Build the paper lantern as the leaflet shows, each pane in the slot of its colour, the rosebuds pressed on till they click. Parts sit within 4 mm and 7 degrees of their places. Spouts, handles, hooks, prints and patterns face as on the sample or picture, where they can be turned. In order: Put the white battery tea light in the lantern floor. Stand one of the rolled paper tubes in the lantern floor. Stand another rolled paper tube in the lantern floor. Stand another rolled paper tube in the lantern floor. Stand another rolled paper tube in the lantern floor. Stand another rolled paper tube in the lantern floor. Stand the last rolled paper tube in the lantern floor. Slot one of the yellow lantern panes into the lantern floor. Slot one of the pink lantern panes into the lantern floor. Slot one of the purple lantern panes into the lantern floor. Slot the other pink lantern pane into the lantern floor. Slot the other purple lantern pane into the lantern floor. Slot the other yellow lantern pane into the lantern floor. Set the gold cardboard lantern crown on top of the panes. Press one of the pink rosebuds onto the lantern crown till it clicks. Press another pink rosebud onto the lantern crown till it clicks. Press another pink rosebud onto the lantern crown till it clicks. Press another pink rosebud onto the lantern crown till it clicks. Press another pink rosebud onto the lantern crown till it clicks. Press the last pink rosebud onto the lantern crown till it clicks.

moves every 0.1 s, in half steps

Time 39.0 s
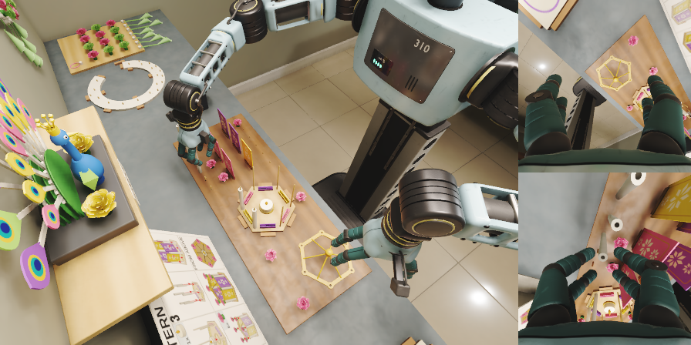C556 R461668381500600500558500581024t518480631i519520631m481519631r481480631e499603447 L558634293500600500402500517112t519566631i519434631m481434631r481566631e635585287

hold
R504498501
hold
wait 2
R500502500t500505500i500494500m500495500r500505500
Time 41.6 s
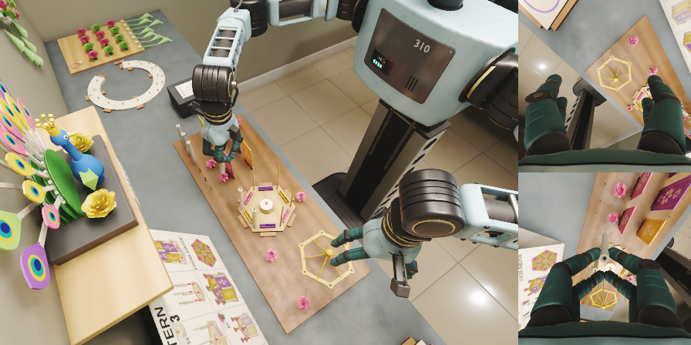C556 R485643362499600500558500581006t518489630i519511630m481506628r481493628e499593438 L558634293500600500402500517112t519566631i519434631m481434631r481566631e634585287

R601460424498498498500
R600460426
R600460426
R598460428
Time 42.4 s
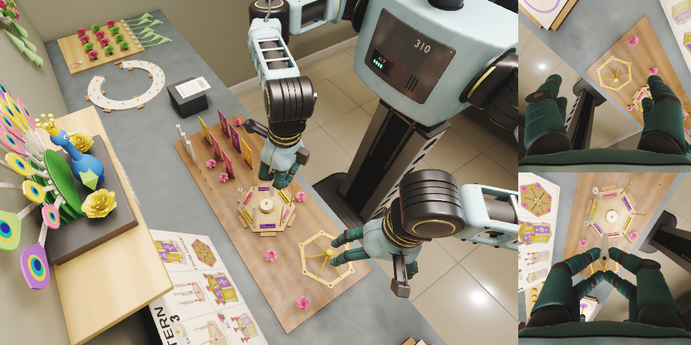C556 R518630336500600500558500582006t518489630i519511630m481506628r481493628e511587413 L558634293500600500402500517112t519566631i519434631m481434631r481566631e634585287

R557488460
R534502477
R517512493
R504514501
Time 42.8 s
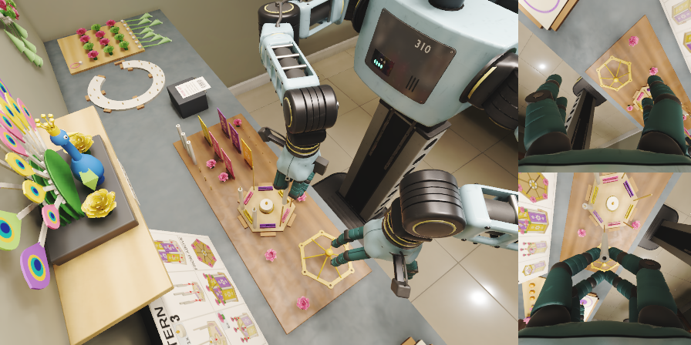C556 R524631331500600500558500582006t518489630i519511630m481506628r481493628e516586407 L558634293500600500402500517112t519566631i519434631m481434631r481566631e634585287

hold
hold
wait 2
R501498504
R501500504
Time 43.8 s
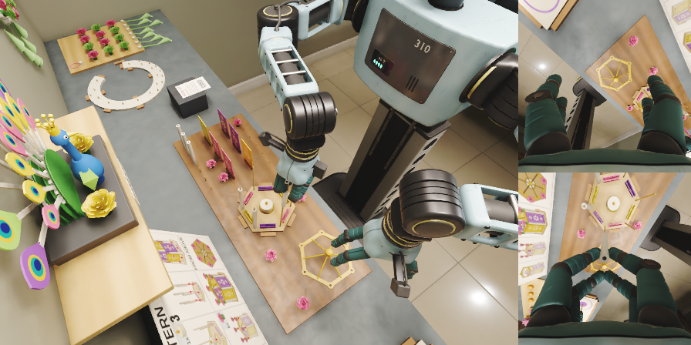C556 R524634331499600500558501582006t518489630i519511630m481506628r481493628e516588408 L558634293500600500402500517112t519566631i519434631m481434631r481566631e634585287

R499528504
R501534504
R501556504
R501578504
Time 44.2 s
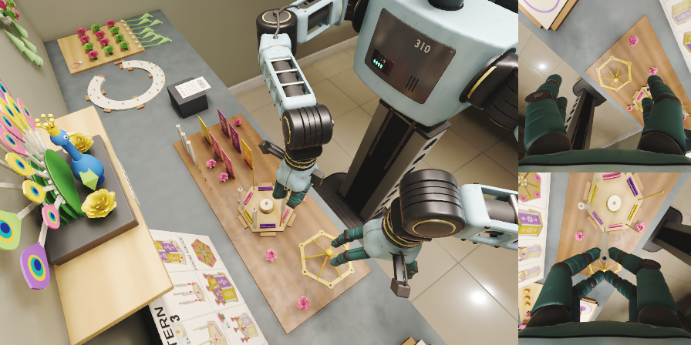C556 R524642332499600500558500582006t518489630i519511630m481506628r481493628e516591408 L558634293500600500402500517112t519566631i519434631m481434631r481566631e634585287

R501596504
R499602504
R501594504
R501580504
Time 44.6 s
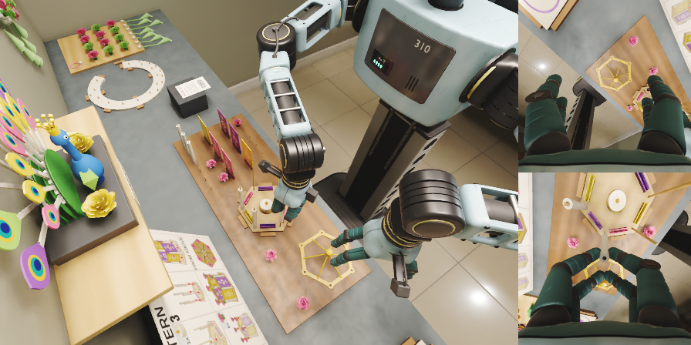C556 R524659332499600500558500582006t518489630i519511630m481506628r481493628e516599408 L558634293500600500402500517112t519566631i519434631m481434631r481566631e634585287

R502558502
R500538502
R502518502
hold
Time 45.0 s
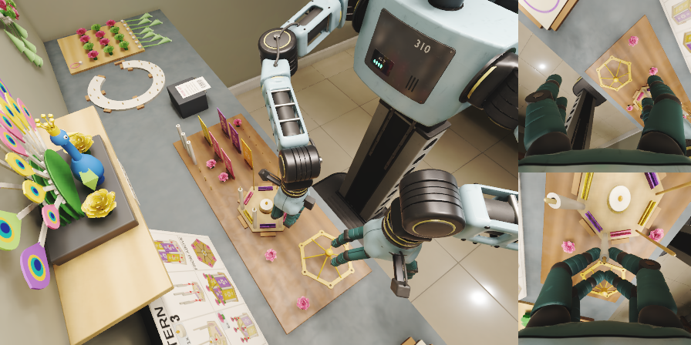C556 R524666332499600500558500582006t518489630i519511630m481506628r481493628e517603408 L558634293500600500402500517112t519566631i519434631m481434631r481566631e634585287

R501500504
hold
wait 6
R499496504t500504498i500494498m500497499r500503499
R499494504t500499500i500499500m500499500r500499500
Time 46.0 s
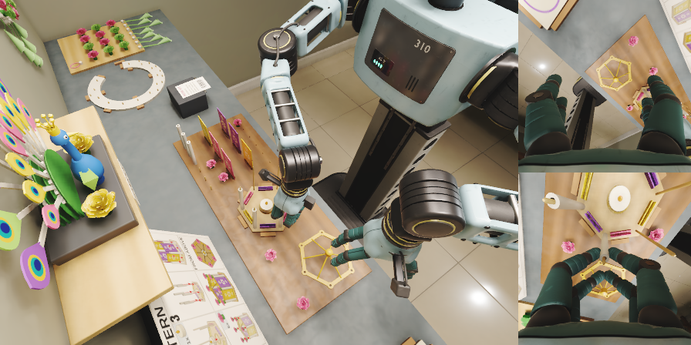C556 R524666332499600500558501582006t518489630i519511631m481506628r481493628e517603408 L558634293500600500402500517112t519566631i519434631m481434631r481566631e634585287

R501490504t500498500i500502500m500502500r500498500
R501482504t500496500i500504500m500504500r500496500
R501462504t500493500i500507500m500509501r500493501
R497440506m500510502r500492502
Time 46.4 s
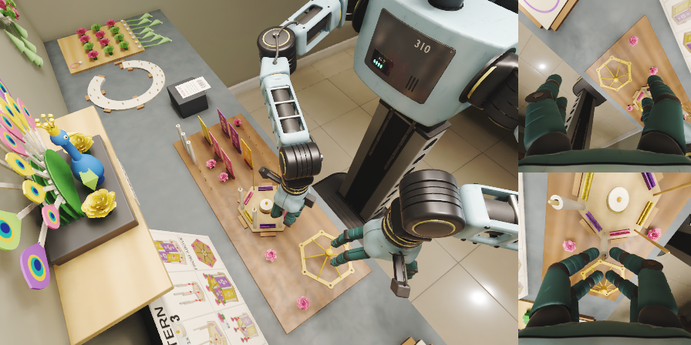C556 R524663332499600500558501582015t518484631i519515631m481510629r481489629e516601408 L558634293500600500402500517112t519566631i519434631m481434631r481566631e634585287

R488428514m500509502r500492502
R474432526i500502500
R450454547m500504501r500496501
R425480566i500501500
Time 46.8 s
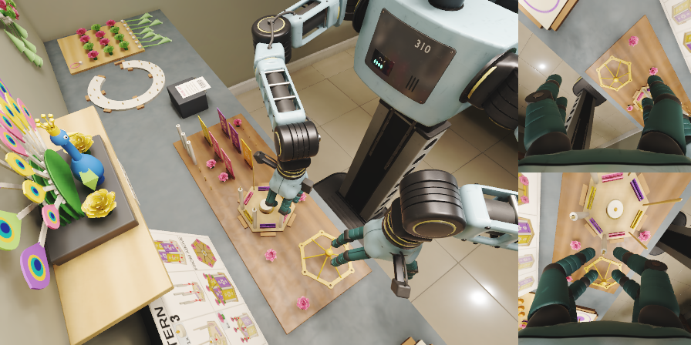C556 R520652335499600499558501582023t518480631i519519631m481518631r481482630e512596412 L558634293500600500402500517112t519566631i519434631m481434631r481566631e634585287

R411500580
R404510585
R404514587
R404514587
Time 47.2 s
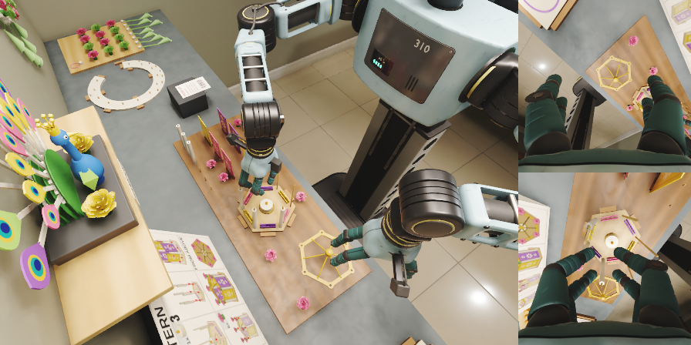C556 R505653347499600499558501582023t518480631i519520631m481519631r481481631e504597426 L558634293500600500402500517112t519566631i519434631m481434631r481566631e634585287

R404514585
R404514585
R402516586
R404516587500500500500
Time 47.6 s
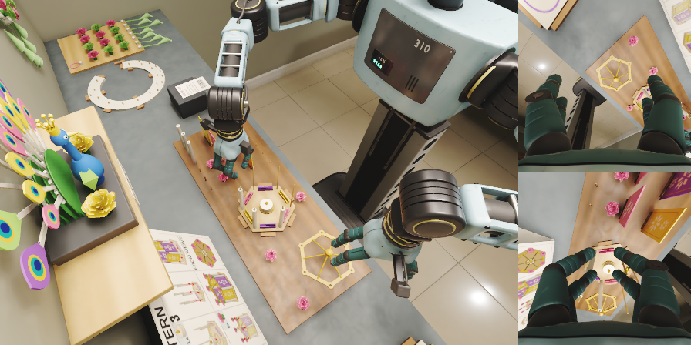C556 R486656363500600499558501582023t518480631i519520631m481520631r481481631e499597440 L558634293500600500402500517112t519566631i519434631m481434631r481566631e635585287

R404516587
R404514585
R404514585
R406514583
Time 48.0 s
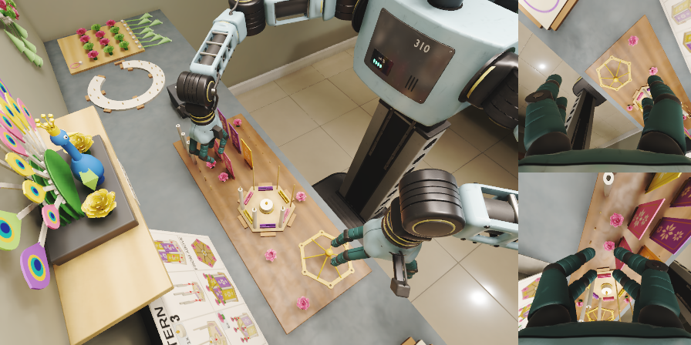C556 R469659378500600499558501582023t518480631i519520631m481520631r481481631e498598449 L558634293500600500402500517112t519566631i519434631m481434631r481566631e635585287

R416518574
R432522560
R457528540
R481534519
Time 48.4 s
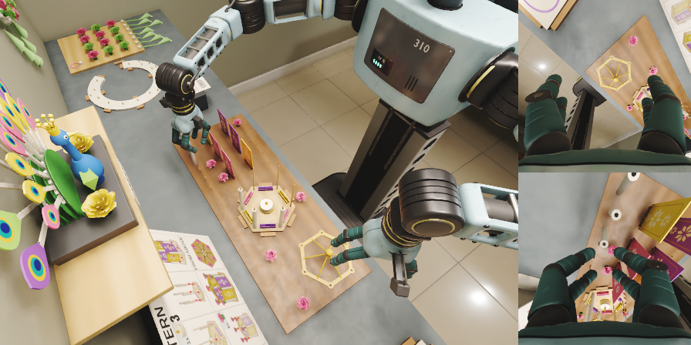C556 R457662388500600499558500582023t518480631i519520631m481520631r481481631e498599453 L558634293500600500402500517112t519566631i519434631m481434631r481566631e635585287

R495534507
R500530502
R502518500
hold
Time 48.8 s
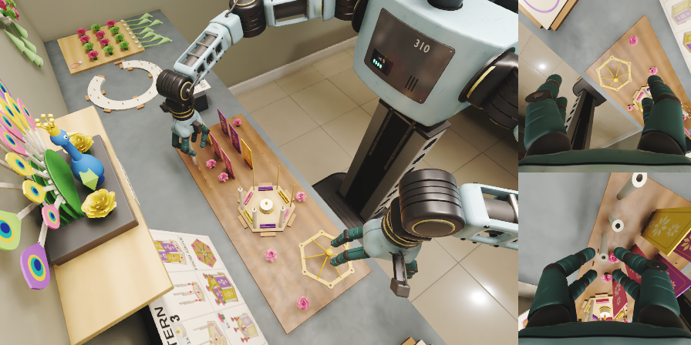C556 R455668389500600500558500582023t518480631i519520631m481520631r481481631e498602453 L558634293500600500402500517112t519566631i519434631m481434631r481566631e635585287

hold
hold
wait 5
R502502500t500509500i500495500m500495500r500504500
R504502499
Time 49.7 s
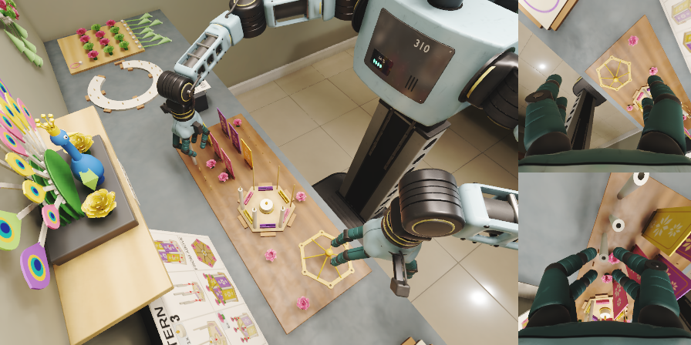C556 R455668389500600499558501582017t518484631i519518631m481518631r481482631e498602453 L558634293500600500402500517112t519566631i519434631m481434631r481566631e635585287

R504502499t500504500i500495500m500495500r500504500
Rt500503500i500495500m500495500r500504500
Ri500495500m500495500r500504500
Rr500504500
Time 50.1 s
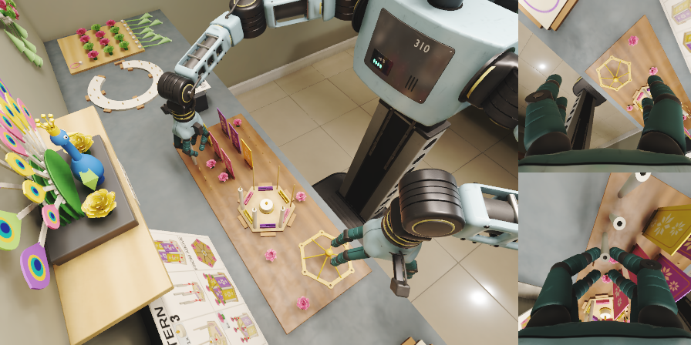C556 R455669389500600499558501582008t518488631i519513631m481512631r481487631e498602452 L558634293500600500402500517112t519566631i519434631m481434631r481566631e635585287

Rt500502499i500497498m500497498r500502499
Rt500505497i500492496m500493496r500506497
Rt500508496i500488494m500489495r500510495
R502498502m500491496
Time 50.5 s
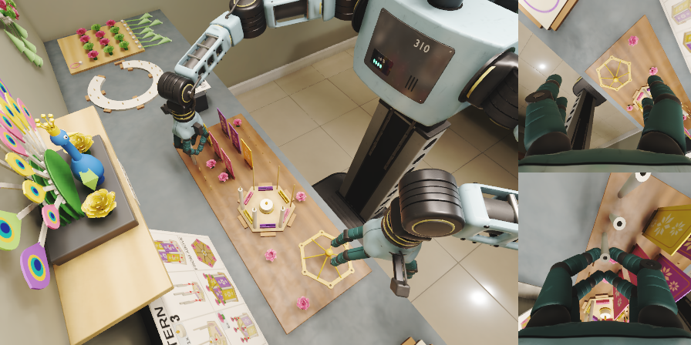C556 R455669389500600499558501582006t518489630i519512630m481505628r481492628e498602452 L558634293500600500402500517112t519566631i519434631m481434631r481566631e635585287

R502486502
R502468502m500495498
R508438499
R519412493
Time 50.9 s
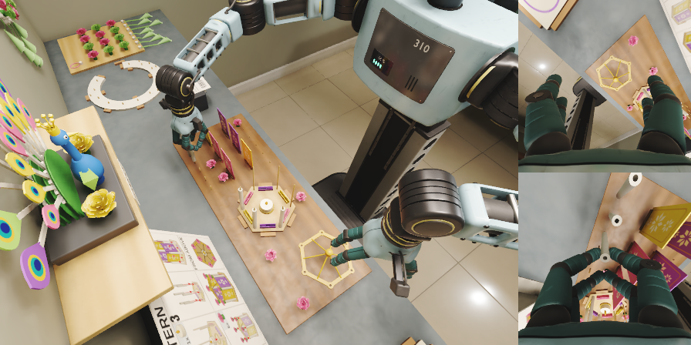C556 R456662389499600499558501582006t518489630i519512630m481505628r481493628e498600453 L558634293500600500402500517112t519566631i519434631m481434631r481566631e635585287

R541400480
R566404467500502498500
R586416454
R597428448
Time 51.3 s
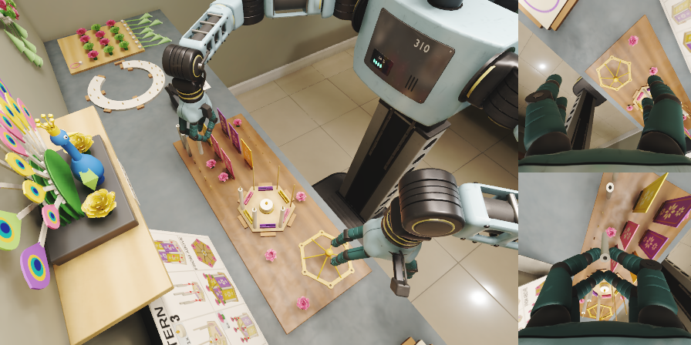C556 R467646382499600499558501581006t518489630i519512630m481505628r481493628e497594454 L558634293500600500402500517112t519566631i519434631m481434631r481566631e635585287

R604438443
R608444442
R608448442
R607452446
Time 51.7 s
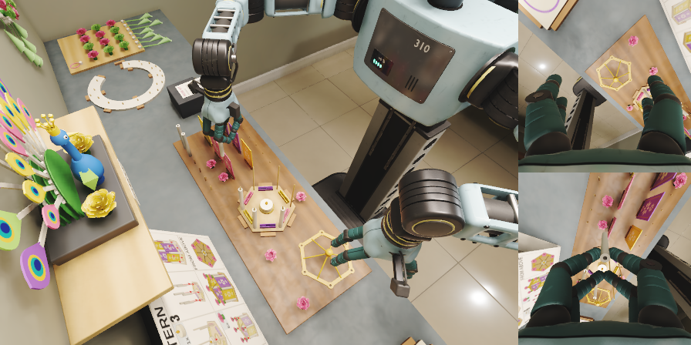C556 R485636372500600499558501581006t518489630i519512630m481505628r481493628e497590449 L558634293500600500402500517112t519566631i519434631m481434631r481566631e634585287

R603456447
R597462450
R581472458500500498500
R564482467
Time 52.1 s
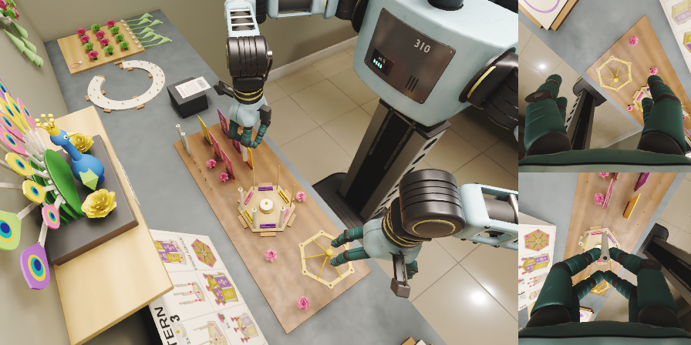C556 R501630364500600500559500581006t518489630i519512630m481505628r481493628e499588441 L558634293500600500402500517112t519566631i519434631m481434631r481566631e634585287

R539498482
R519512493
hold
hold
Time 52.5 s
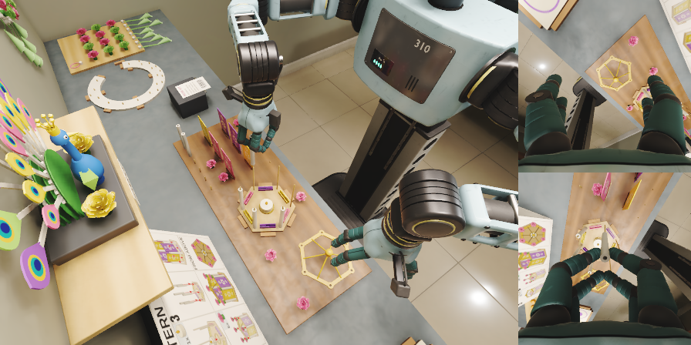C556 R504631362500600500559500581006t518489630i519512630m481505628r481493628e500588438 L558634293500600500402500517112t519566631i519434631m481434631r481566631e634585287

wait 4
R499500504
hold
hold
hold
R503508505
R503518505
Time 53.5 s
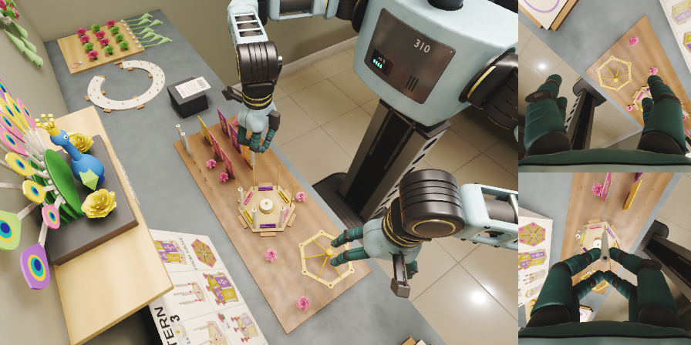C556 R504632362500600500558500581006t518489630i519512630m481505628r481493628e499588438 L558634293500600500402500517112t519566631i519434631m481434631r481566631e635585287

R504524503502500500500
R502524502
R502528502
R502536502
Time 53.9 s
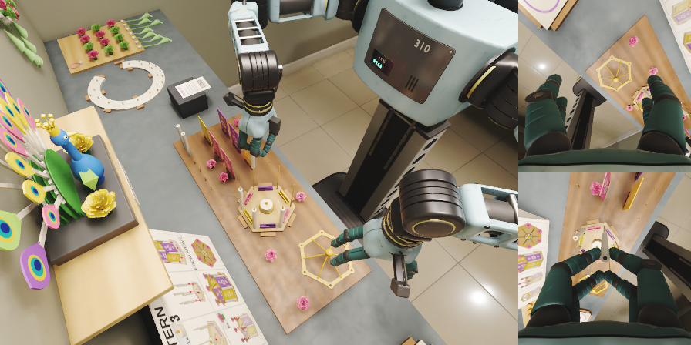C556 R505636362500600501558499581006t518489630i519512630m481505628r481493628e499590438 L558634293500600500402500517112t519566631i519434631m481434631r481566631e635585287

R501556504
R499578504
R499596504
R500602502
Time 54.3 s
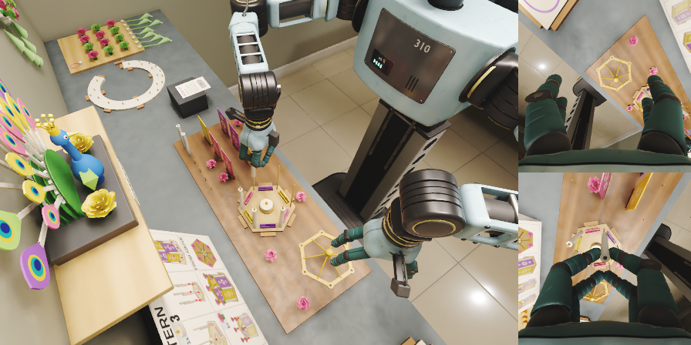C556 R505649362500600501558499581006t518489630i519512630m481505628r481493628e500596438 L558634293500600500402500517112t519566631i519434631m481434631r481566631e635585287

R502594502
R502580502
R501560504
R501540504
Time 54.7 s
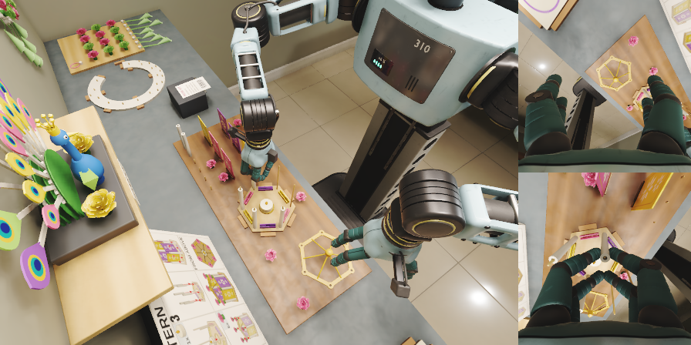C556 R505664362500600501558499581006t518489630i519512630m481505628r481493628e500602438 L558634293500600500402500517112t519566631i519434631m481434631r481566631e635585287

R501520504
hold
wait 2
Rt500505498i500491497m500496498r500504498
R500494502t500502499i500497499m500499499r500501499
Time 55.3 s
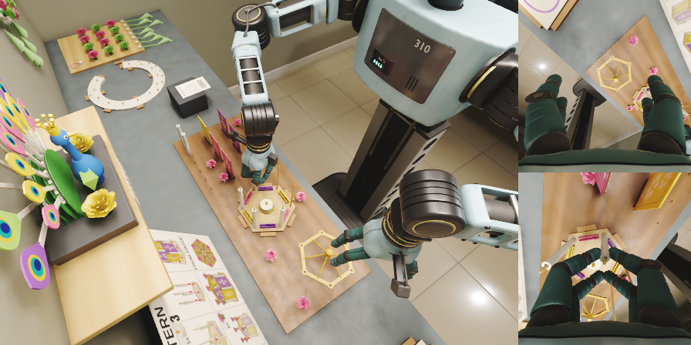C556 R505667362500600501558499581006t518489630i519512630m481505628r481492628e501603438 L558634293500600500402500517112t519566631i519434631m481434631r481566631e635585287

R500488502t500499500i500501500m500501500r500499500
R500478502t500497500i500503500m500503500r500497500
R499456506t500495500i500505500m500505500r500495500
R493438509t500493500i500507500m500510501r500493501
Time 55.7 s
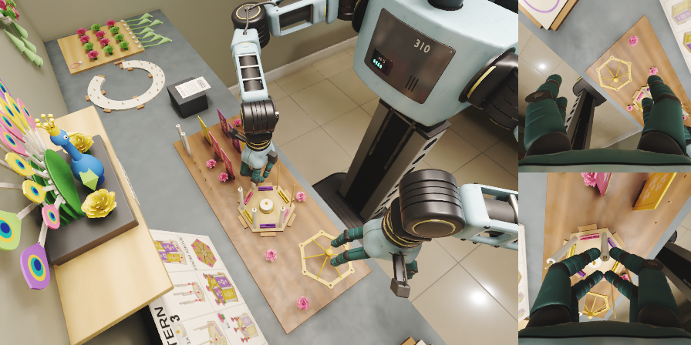C556 R504663362500600501558499581012t518486630i519515630m481508628r481490628e500602438 L558634293500600500402500517112t519566631i519434631m481434631r481566631e634585287

R470436524i500505500m500510502r500492502
R445452540t500497500m500509502
R419478556t500499501r500495502
R400498570t500499501m500503501
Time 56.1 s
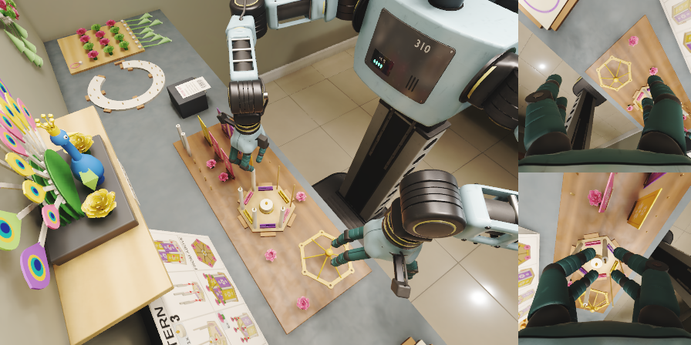C556 R496654367500600500558499581022t518481630i519520631m481518630r481482630e498598444 L558634293500600500402500517112t519566631i519434631m481434631r481566631e635585287

R391512577m500502501
R389516578
R389516576498500502500i500500501
R387514576
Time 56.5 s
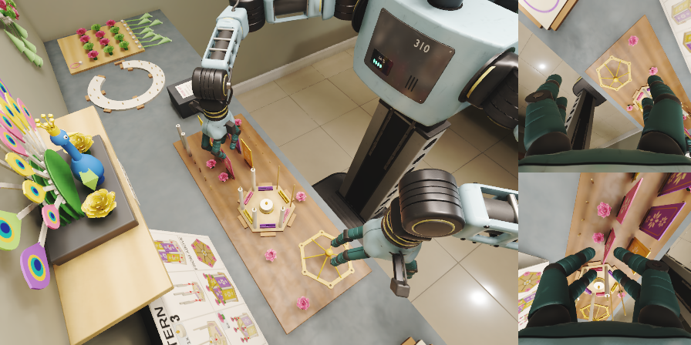C556 R477657380501600500558499581023t518480631i519520631m481520631r481481631e498598454 L558634293500600500402500517112t519566631i519434631m481434631r481566631e635585287

R387514576
R390516574
R401518568
R416522558
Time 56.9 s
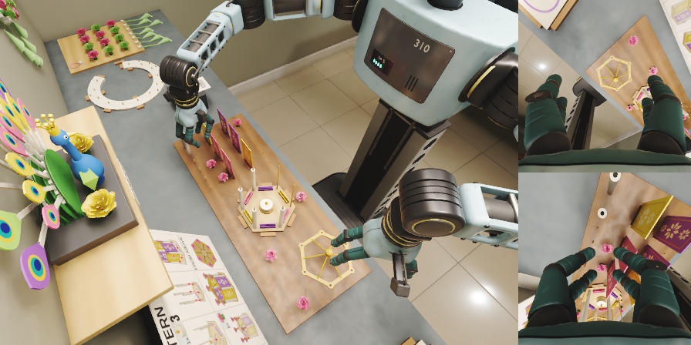C556 R457660393501600499558500581023t518480631i519520631m481520631r481481631e498599458 L558634293500600500402500517112t519566631i519434631m481434631r481566631e635585287

R445528540
R472534522
R491536509
R500532502
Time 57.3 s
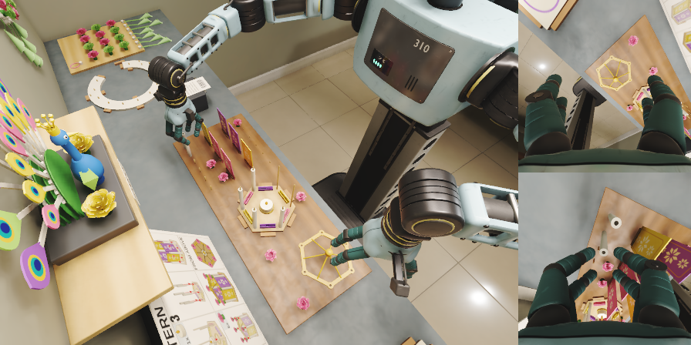C556 R450665398501600500558500581023t518480631i519520631m481520631r481481631e498601457 L558634293500600500402500517112t519566631i519434631m481434631r481566631e635585287

R502520500
hold
hold
hold
R502500502500498500500
